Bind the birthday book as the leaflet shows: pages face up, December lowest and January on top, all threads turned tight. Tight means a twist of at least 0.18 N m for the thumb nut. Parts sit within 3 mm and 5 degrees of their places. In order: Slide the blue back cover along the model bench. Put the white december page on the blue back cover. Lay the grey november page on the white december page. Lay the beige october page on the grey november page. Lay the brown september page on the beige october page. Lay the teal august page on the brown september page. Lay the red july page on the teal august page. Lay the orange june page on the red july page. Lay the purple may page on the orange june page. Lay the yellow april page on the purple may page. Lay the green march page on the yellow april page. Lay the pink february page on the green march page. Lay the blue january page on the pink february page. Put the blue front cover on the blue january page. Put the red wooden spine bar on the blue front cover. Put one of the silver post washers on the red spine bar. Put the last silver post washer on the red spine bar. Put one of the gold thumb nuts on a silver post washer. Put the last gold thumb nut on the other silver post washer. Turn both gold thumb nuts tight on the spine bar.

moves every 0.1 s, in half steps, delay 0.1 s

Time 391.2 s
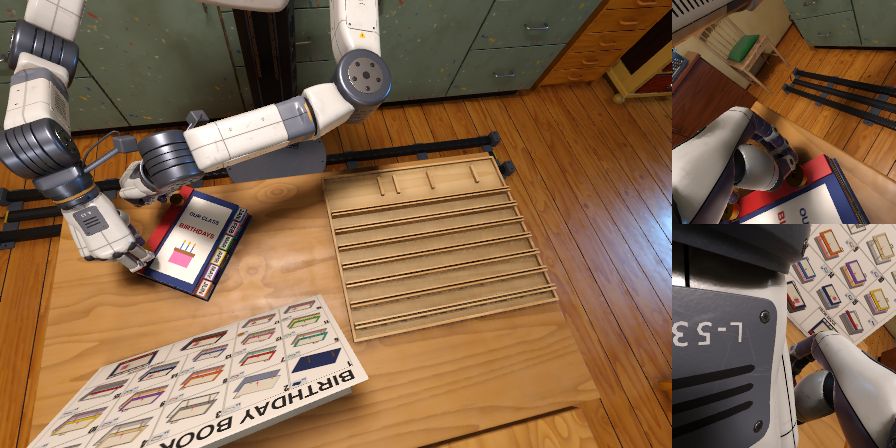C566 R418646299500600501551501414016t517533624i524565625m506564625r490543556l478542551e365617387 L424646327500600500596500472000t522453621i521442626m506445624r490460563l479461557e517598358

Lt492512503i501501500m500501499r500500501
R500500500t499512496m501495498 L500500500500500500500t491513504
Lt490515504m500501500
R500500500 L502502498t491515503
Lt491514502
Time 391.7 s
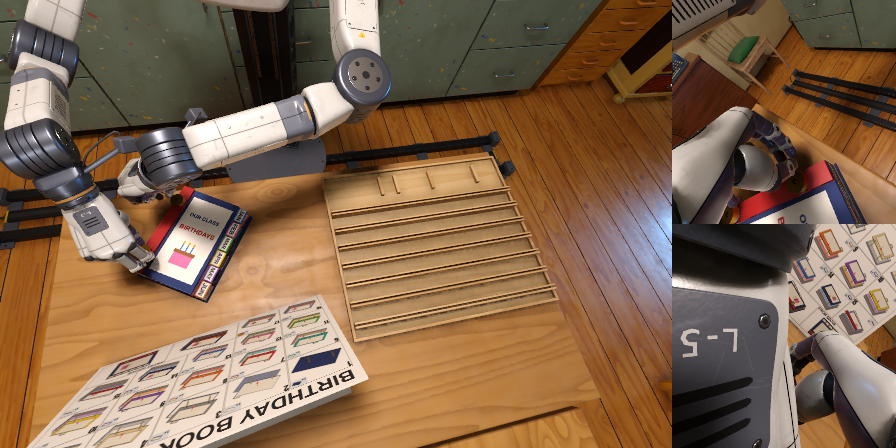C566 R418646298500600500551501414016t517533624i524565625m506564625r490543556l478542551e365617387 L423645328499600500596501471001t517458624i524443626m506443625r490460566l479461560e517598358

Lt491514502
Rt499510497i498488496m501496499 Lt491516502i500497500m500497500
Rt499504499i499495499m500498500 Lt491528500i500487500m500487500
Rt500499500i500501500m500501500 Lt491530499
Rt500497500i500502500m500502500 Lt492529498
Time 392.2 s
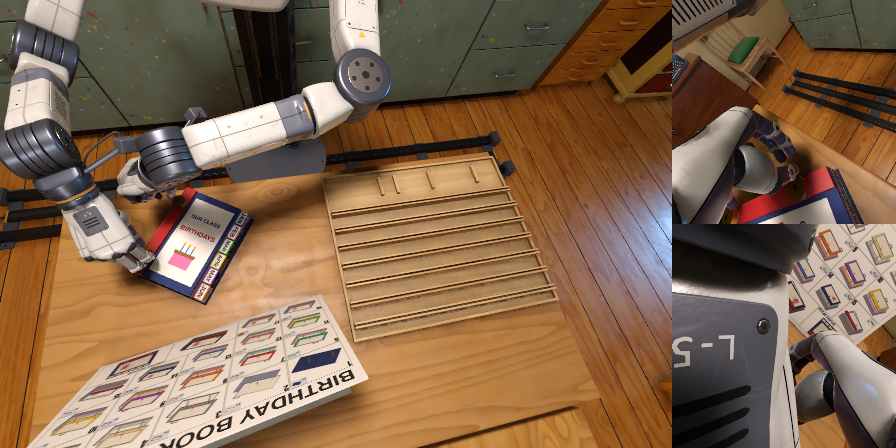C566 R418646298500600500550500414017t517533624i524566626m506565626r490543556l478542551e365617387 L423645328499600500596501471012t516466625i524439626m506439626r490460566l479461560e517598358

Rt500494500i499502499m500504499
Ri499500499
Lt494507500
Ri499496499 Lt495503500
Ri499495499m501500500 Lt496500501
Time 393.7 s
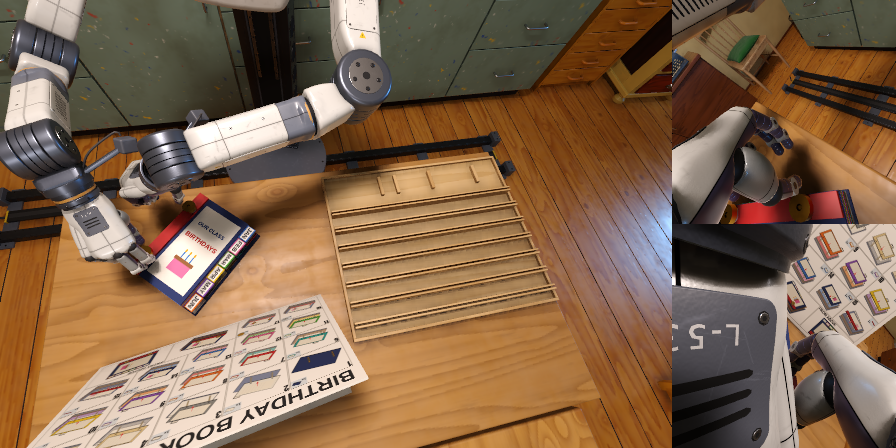C566 R418646298500600501551501414027t517528623i523570625m506570625r490543556l478542551e365617387 L424646328500600500596500472032t515477625i524430626m506430626r490460566l479461560e517598358

R498494502 L500492500
R498490502 L500486500
R498482500i500497499 L500480500
R498476500 L500482502
R500476500 L498486500
R502484500t499498501i500502501r500498504l501498502 L498494500
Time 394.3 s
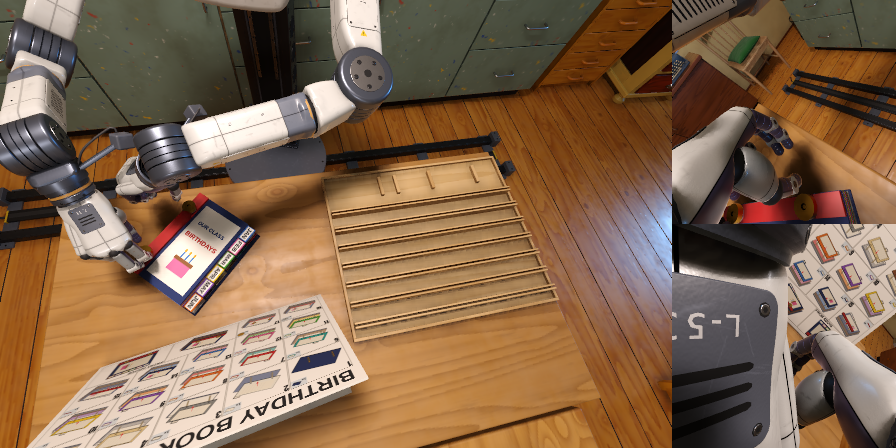C566 R418643298499600500551501414025t517528623i523567625m506569625r490543556l478542551e365616387 L424642328500600500596500471031t515476625i524430626m506430626r490460566l479461560e517596357

R502492500t499497501i500503501l501497503
Rr500498507l500498505
Rt499498500m500501500
Rl501499503
Rr500500502l501500502
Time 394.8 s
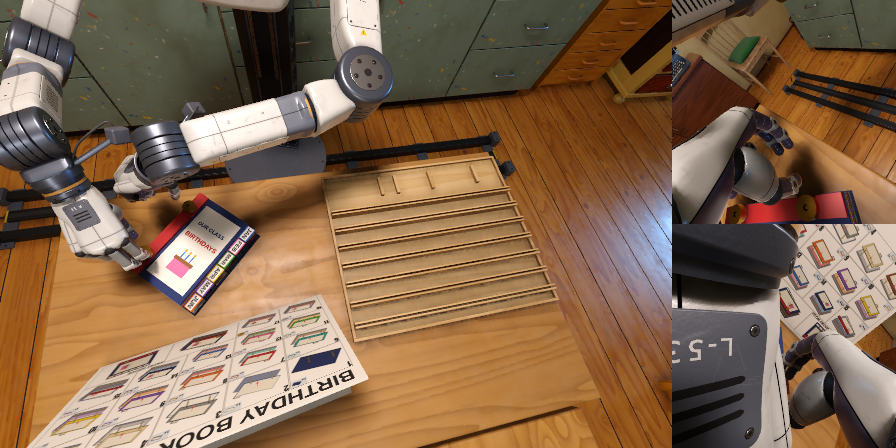C566 R418641299500600500551501414029t516525624i523569625m506570625r490541563l478539556e365615386 L424642328500600500596500472031t515476625i524430626m506430626r490460566l479461560e517596357

Rr500500502
Rr500500502l500500501
Rl500500501
Rl500500501 L500500498
hold
Rl500500501
hold
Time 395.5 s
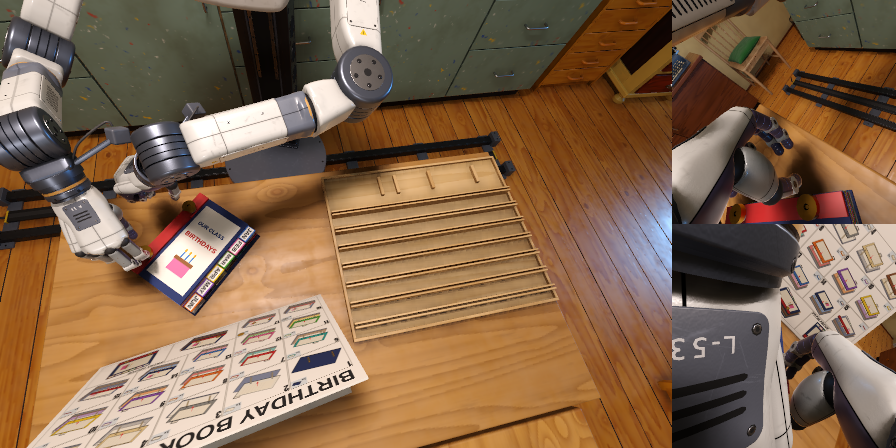C566 R418641299500600501551501414031t515524624i523569625m506570625r490541566l479539559e365615386 L424642327500600500596500471031t515476625i524430626m506430626r490460566l479461560e517596357

hold
R500500500500494500500 L504500500500492500500
R500500500500484500500 L508500497500484500500
R502500498500470500500 L514502495500468500500
R502500498500458500500 L519502490500454500500
R502502496500448500500 L523502490500446500500
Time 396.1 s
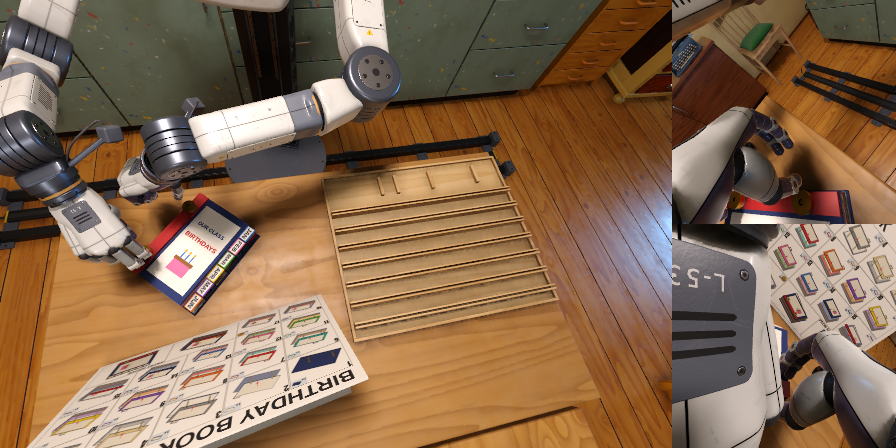C566 R418641298499600501563501422031t515524624i523569625m506570625r490541566l479539559e364614385 L426642327500600500599500487031t515476625i524430626m506430626r490460566l479461560e520596358

R504502498500444498500 L525500490500442500500e549488506
R504502498500442498500 L525500488500438500500
R502502498500440500500 L525500488500438500500
R502502496500440500500 L525502490500442500500
R504502498500442500500 L523502492500446500500
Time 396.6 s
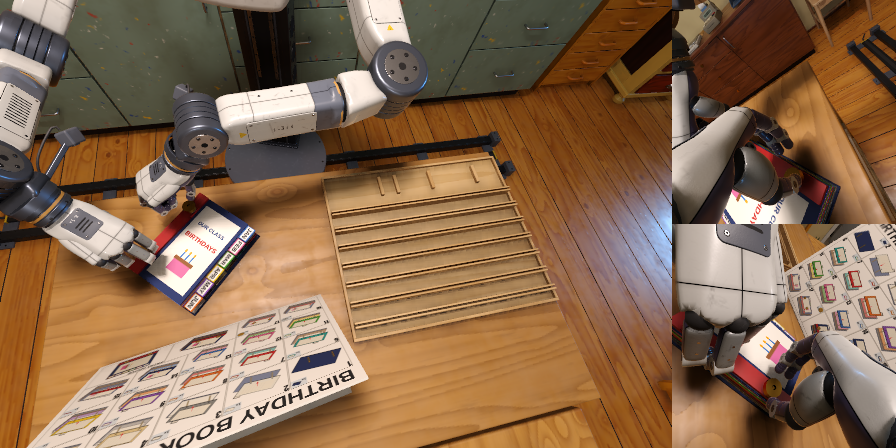C566 R419642298500600500593500462031t515524624i523569625m506570625r490541566l479539559e368608380 L432642324500600500592500538031t515476625i524430626m506430626r490460566l479461560e532595359

R504502498500444500500 L517502492500458500500
R502502498500450500500 L510500495500474500500
R502502498500462500500 L504500498500488500500
R500502500500476500500
R500500500500488500500 L500500500
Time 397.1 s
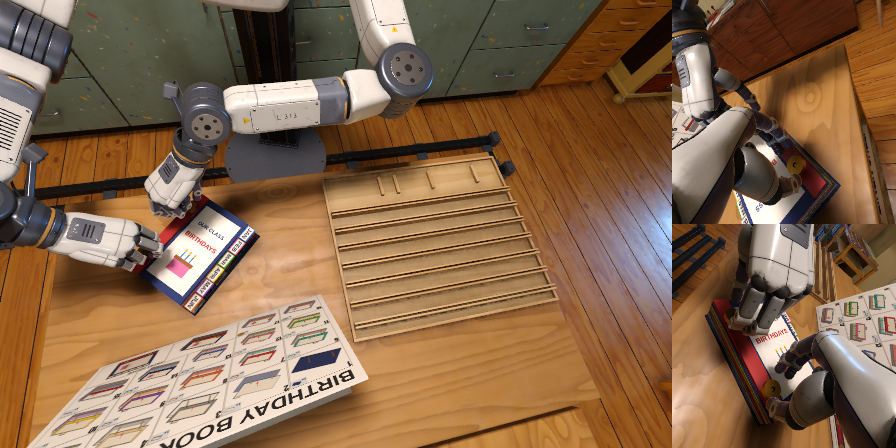C566 R420642297500600500600500503031t515524624i523569625m506570625r490541566l479539559e379598372 L435642322500600500579500561031t515476625i524430626m506430626r490460566l479461560e534596361

hold
hold
hold
R498504500 L500504500
R496508500 L500510500
R496516500 L500516500
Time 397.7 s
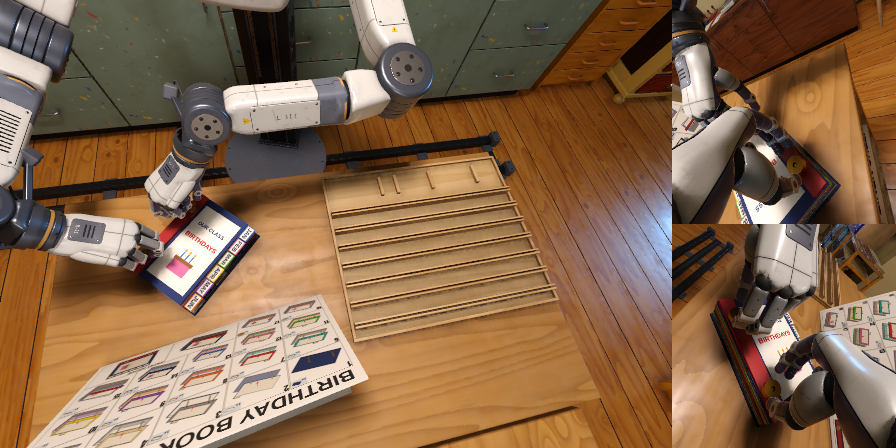C566 R419642297500600500600500506031t515524624i523569625m506570625r490541566l479539559e381597371 L435642322500600500579500561031t515476625i524430626m506430626r490460566l479461560e534596361

R498520500 L500520500
R500518500 L500516500
R502512500 L500512500
hold
hold
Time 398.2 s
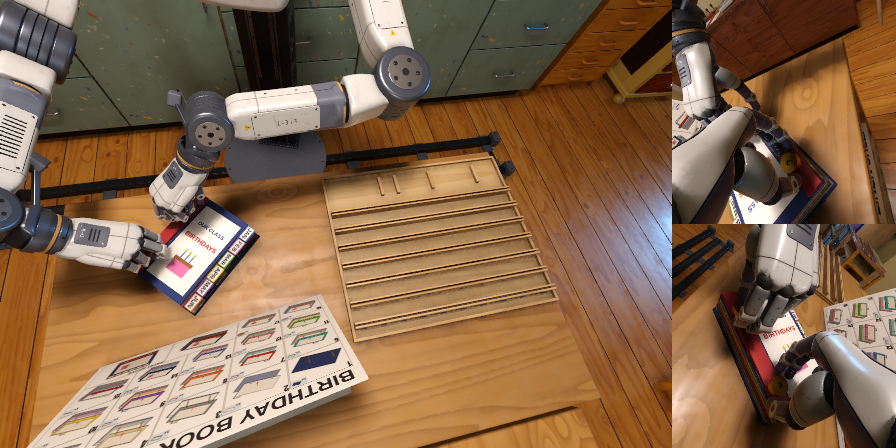C566 R419646297500600500600500506031t515524624i523569625m506570625r490541566l479539559e381598371 L435646322500600500579500561031t515476625i524430626m506430626r490460566l479461560e534598361

hold
Rt500511500i500488500m500488500 Lt500488500i500513500m500513500
L500500500500502500500
Rt500511500i500494500m500489500 Lt500496499i500503499m500502499
Rt500505498i499495498m500498498 L500500500500504500500t501488496i499502498m499502497r500500498l500500499
Rt501516494i498490496m500494496r500500498l500501498 Lt502477491i498508496m499507495r500500497l501500497
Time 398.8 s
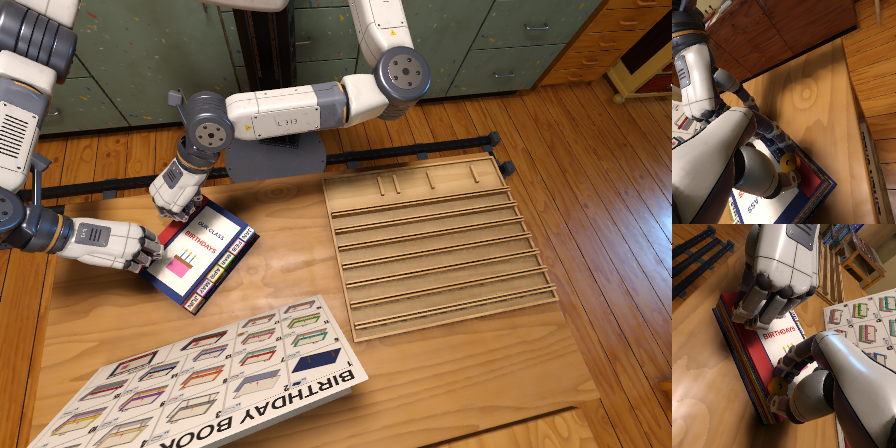C566 R419646297500600500600500506018t515529625i524563627m506562627r490541566l479539559e382598371 L435646322500600500580500560019t515472626i524437626m507438627r490460566l479461560e534598361

Rt502522492i498487496m500491495r500500497l501500497 L498500498500504500500t503472488i498513495m499512494
Ri498488496l501501497 L498498498500512500500t503474489r500500497l501499497
Rr500500497l501501497 L498498498500524500500t503473489i498515495m500513495r500500497
Rr500500497 L500498498500536500500l500500498
Rt503522493l500500498 L498498500500540500500r500500497l500500498
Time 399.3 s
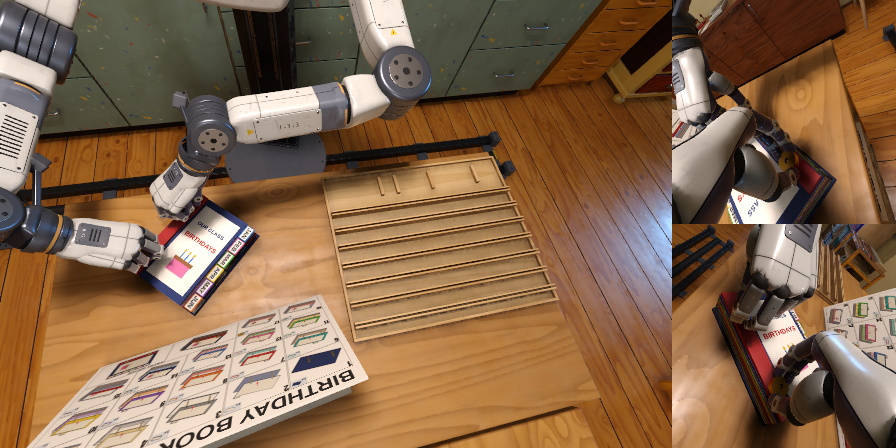C566 R419646297500600500600500506017t515530624i524562626m506561625r490541562l479540556e382598371 L435647323500600500585500552016t516469624i524437625m505438624r490460562l479460556e534597361

Rr500500497l500500498 L498498500500528500500t500472489i497514495m500511495l500500498
hold
Rr500501497l500501498 Lt496472489m500509496r500499498l500499498
L498498502
hold
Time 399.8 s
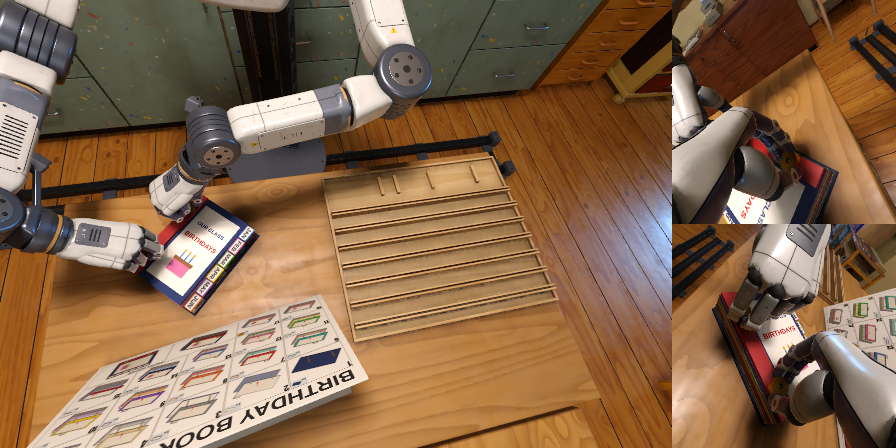C566 R419646297500600500600500506017t515530624i524562626m506561625r490541558l479540552e382598371 L435647322500600500593500536015t519469624i524437625m505440624r490459558l479460552e534596361

Rr499501499l500501499 L498498502500510500500t495472489r500499498l500499499
L496496504500522502500
L496496504500530502500e493492495
L496496504500534502500t494473489r499498499
Rt504525491i498487496m499490496r500501499 L496496504500530500500
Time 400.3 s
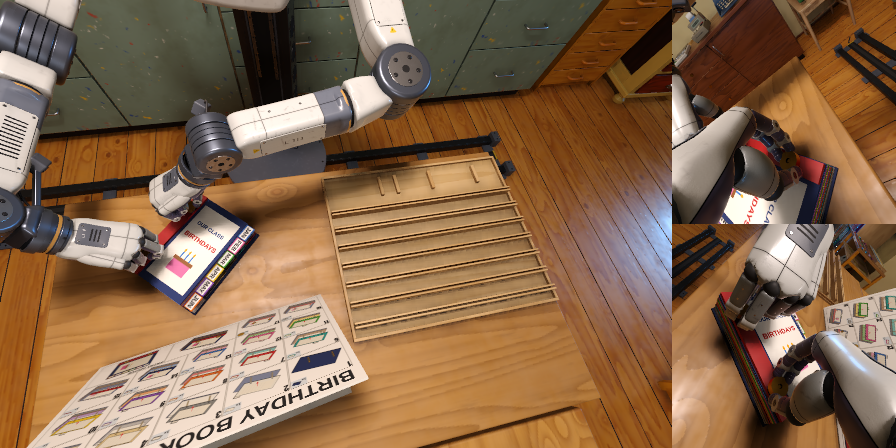C566 R419646297500600500600500506017t515530624i524562626m506561625r490542557l478542551e381598371 L435647322500600500598500522015t519469624i524437625m505439625r490458556l478458551e533596361

Rt504526490i498486495
Lt493473489m500511495
Rt504526490
Rt505529488i496485494m500488494
Rt505530488i496484494 L500498500500504500500t492472488i498512496
L500498498500514500500
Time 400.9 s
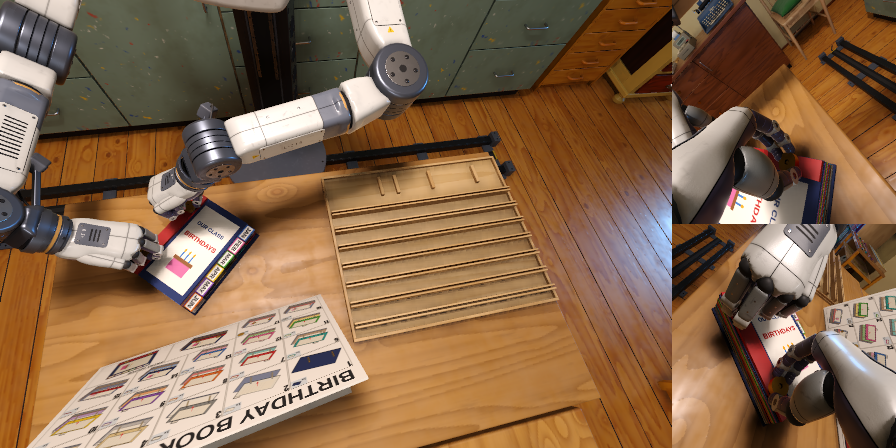C566 R419646297500600500600500506016t515530624i524562626m506561625r490543556l478542551e381598371 L435646323500600500599500512015t519469624i523438625m505439625r489457556l478458551e532596360

L500496496500526500500
L500498496498534500500t491473488m501511495
L500498498498534500500
L500496498500522500500
L500498498500510500500t489473488
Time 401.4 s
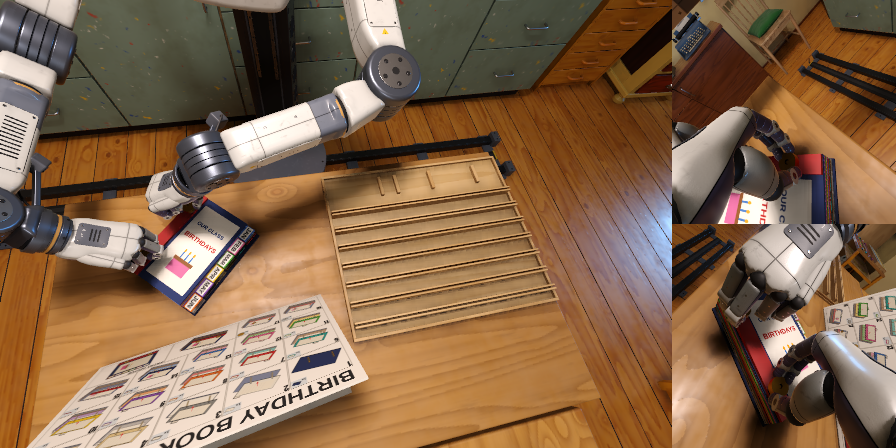C566 R419646297500600500600500506016t515530624i524562626m506561625r490543556l478542551e382598371 L435646323500600500599500490015t519469624i523438625m506438625r489457556l478458551e529596359

hold
hold
R500500500500516500500 L498498498500492500500
R500500500500532500500 L498498498500484500500
R500500502500546500500 L500498498500480500500
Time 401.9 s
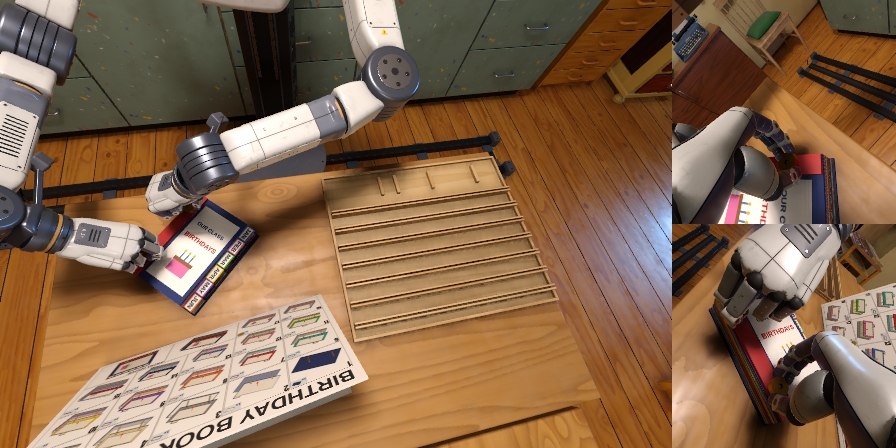C566 R419646297500600500600500500016t514530624i524562626m506561625r490543556l478542551e380599372 L435646323500600500600500492016t518469624i523438625m506438625r489457556l478458551e529597359

R500498502500550500500 L500498498500482500500
R500498500500534498500t509530487 L500498498500488500500
Lt490472488i499511496
R502498500498504500500t513530488m499486494
R502498500
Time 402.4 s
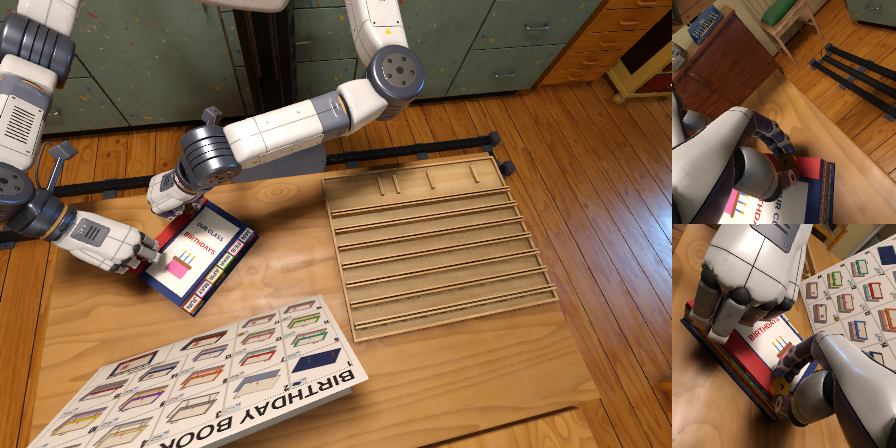C566 R419646297500600500596500474016t509530624i524560625m507562625r490543556l478542551e373607377 L435646323500600500600500503016t515469624i523439625m506437625r489457556l478458551e531596360

Rt515530488i498486495
hold
R500498500500508500500
R500498500500520500500e483506512
R500500502500530500500t515531487i496486494m499486494
R502500502500534500500
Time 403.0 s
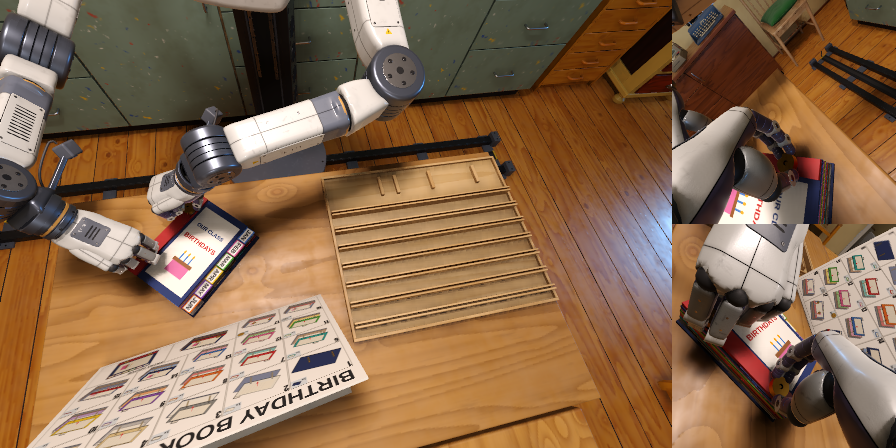C566 R419646297500600500595500467015t510530624i525560625m507562625r490543556l478542551e371608379 L435646323500600500600500503016t514469624i524440624m506437625r489457556l478458551e531596360

R502498502500528500500t517531487 Lt493472488i499508497
R502498500500516500500
Rt508530487i498489496m499484493
R498498498500502500500t492514495i499492498m499488495 Lt497474489i499505499m499517493
R496500500t491505499i500492498m500499500
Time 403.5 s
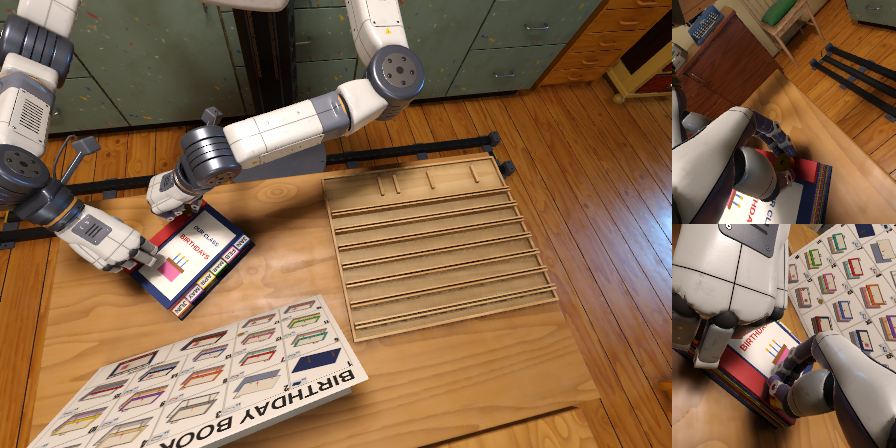C566 R419646297500600500587500451000t527548618i522555623m506551621r490543556l478542551e368610381 L435646322499600500600501503014t509467623i524443623m506434626r489457556l478458551e531596360

Rt494505498i499491497 Lt500481493i499502499m500514494
R496492500t493500500i500497498m500504502r500499502l500499501 L500498500500494498500t500493498i500500499m501505498
R494484501t492487503i500507500m500513503r500498506l501498503 L500498500500486498500t500501500i500499500m501499500
R492478501500498500500t492478505i501513501m500518504l501498507 L500496498500478500500t499503500i500497500m500497500
R492482503500494500500t495479504i501513501m500515503r500499507 L498498496498472500500t499505500i500495500m500496500e510490499
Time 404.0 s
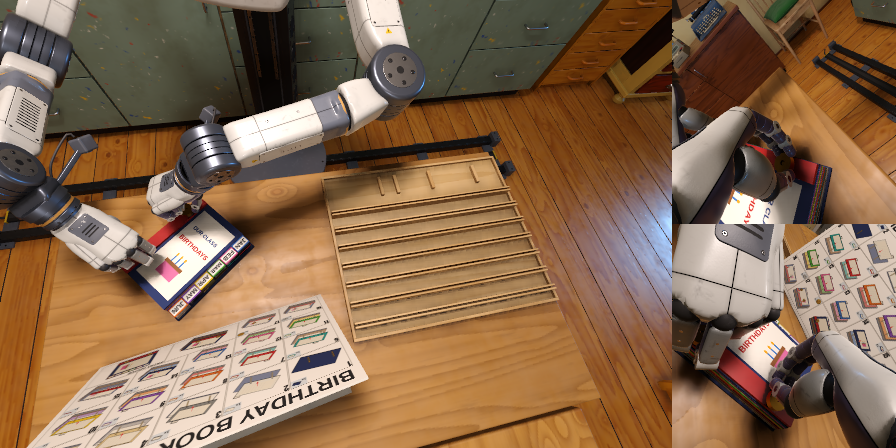C566 R419645297500600500587500451000t520544620i523557624m506555623r490542558l478541552e368610381 L435646322500600500600500508015t509468624i524443623m507433626r489457556l478458551e531596360

R492488501500488500500 L497500492500468500500t503508500i500490501m500495499r500502504l501502502
R488496499500484500500r500499503l500500502 L497500490500468500500t505506501i500489502m500498500l501503503
R488498499502482500500 L497500492500466500500i500493502m500501500r500502507l501502505
R488498499500484500500r500500501l500500501 L497500494500466500500t503501501r500500504
R492500501500490500500 L498500498500470500500r500500502l500500503
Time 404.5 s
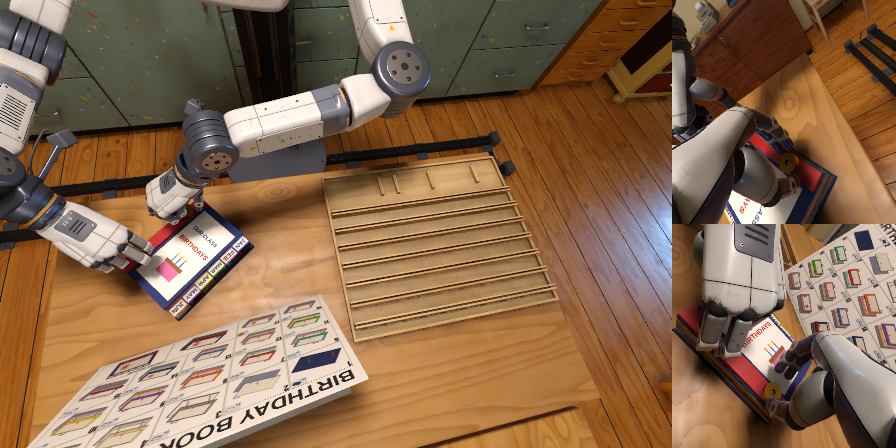C566 R416642297500600500592500460031t515524624i524570625m506570625r490540566l479539559e368607380 L434646321500600500594500534032t513477624i524430625m507429626r490459560l479461554e533595360

L500500498500476500500r500500502
R498500500 L500500498500486500500l500500502
Lr500500502
Lr500500502l501500502
hold
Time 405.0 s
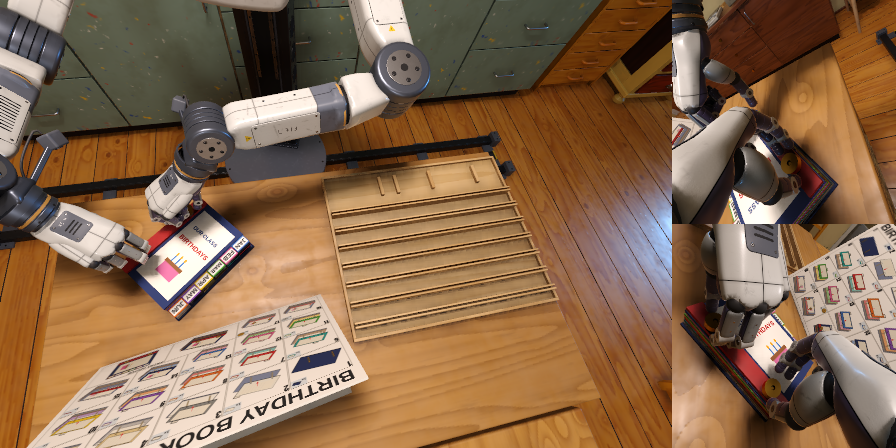C566 R415642297500600500593500464031t515523624i524570625m506570625r490540566l479539559e368606379 L434646320500600500586500550032t514477625i524430626m507430626r490459565l478461559e533595360

Lr500501501
R500502500 L500500502t501493500i500506500m500511500
R500506500500498500500 L500502502500498498500
R502512500 L500502502t501494500i500506500m500506500
R502518500 L498502502t500500499i500506499m500502499
R500520500 Lt501492498i499504499m499505498l500500499
